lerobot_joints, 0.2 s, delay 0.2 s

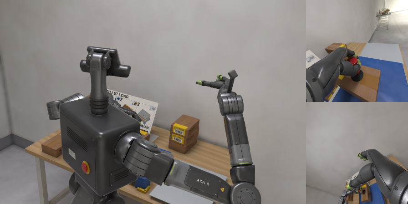R joints 61 52 -22 121 -96 49 -81, 433 -113 1392, 3 100 -3, 100 -3 -2, 96, tips 15 -12 123, 21 106 124, 4 106 125, -13 107 122, -28 104 102. L joints 13 64 -15 81 121 -60 -43, 439 379 946, -3 -53 -85, -84 47 -26, 2, tips 22 -50 119, 23 -63 122, 5 -70 124, -9 -30 84, -18 -32 68. Torso joints 370. Base. Camera -536 -869 1832, 61 68 -41, 76 -65 5
{"right_j1.pos": 60.9, "right_j2.pos": 52.2, "right_j3.pos": -22.3, "right_j4.pos": 120.6, "right_j5.pos": -96.0, "right_j6.pos": 48.9, "right_j7.pos": -81.4, "right_grip.pos": 100, "right_thumb_x.pos": 14.9, "right_thumb_y.pos": -11.9, "right_thumb_z.pos": 123.1, "right_index_x.pos": 21.1, "right_index_y.pos": 105.6, "right_index_z.pos": 124.2, "right_middle_x.pos": 3.9, "right_middle_y.pos": 106.2, "right_middle_z.pos": 125.3, "right_ring_x.pos": -12.6, "right_ring_y.pos": 106.7, "right_ring_z.pos": 121.6, "right_little_x.pos": -28.1, "right_little_y.pos": 104.3, "right_little_z.pos": 102.2, "left_j1.pos": 13.3, "left_j2.pos": 63.6, "left_j3.pos": -15.0, "left_j4.pos": 81.1, "left_j5.pos": 120.6, "left_j6.pos": -59.8, "left_j7.pos": -43.0, "left_grip.pos": 2, "left_thumb_x.pos": 22.3, "left_thumb_y.pos": -50.2, "left_thumb_z.pos": 118.8, "left_index_x.pos": 22.6, "left_index_y.pos": -63.1, "left_index_z.pos": 122.2, "left_middle_x.pos": 5.4, "left_middle_y.pos": -70.4, "left_middle_z.pos": 123.6, "left_ring_x.pos": -9.0, "left_ring_y.pos": -29.7, "left_ring_z.pos": 84.0, "left_little_x.pos": -17.7, "left_little_y.pos": -32.4, "left_little_z.pos": 68.1, "t1.pos": 369.9, "forward.pos": 0.0, "left.pos": 0.0, "turn_left.pos": 0.0}

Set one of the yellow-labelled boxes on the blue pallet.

{"right_j1.pos": 60.8, "right_j2.pos": 52.2, "right_j3.pos": -22.2, "right_j4.pos": 120.7, "right_j5.pos": -95.9, "right_j6.pos": 48.8, "right_j7.pos": -81.4, "right_grip.pos": 100, "right_thumb_x.pos": 14.9, "right_thumb_y.pos": -11.9, "right_thumb_z.pos": 123.1, "right_index_x.pos": 21.1, "right_index_y.pos": 105.6, "right_index_z.pos": 124.3, "right_middle_x.pos": 3.9, "right_middle_y.pos": 106.2, "right_middle_z.pos": 125.3, "right_ring_x.pos": -12.6, "right_ring_y.pos": 106.7, "right_ring_z.pos": 121.6, "right_little_x.pos": -28.2, "right_little_y.pos": 104.3, "right_little_z.pos": 102.2, "left_j1.pos": 10.7, "left_j2.pos": 63.1, "left_j3.pos": -13.3, "left_j4.pos": 81.1, "left_j5.pos": 121.6, "left_j6.pos": -57.8, "left_j7.pos": -45.0, "left_grip.pos": 0, "left_thumb_x.pos": 14.5, "left_thumb_y.pos": -78.7, "left_thumb_z.pos": 97.9, "left_index_x.pos": 21.1, "left_index_y.pos": -47.9, "left_index_z.pos": 117.2, "left_middle_x.pos": 5.2, "left_middle_y.pos": -54.5, "left_middle_z.pos": 117.1, "left_ring_x.pos": -9.8, "left_ring_y.pos": -33.5, "left_ring_z.pos": 90.5, "left_little_x.pos": -18.2, "left_little_y.pos": -32.7, "left_little_z.pos": 67.8, "t1.pos": 370.0, "forward.pos": 0.0, "left.pos": 0.0, "turn_left.pos": 0.0}
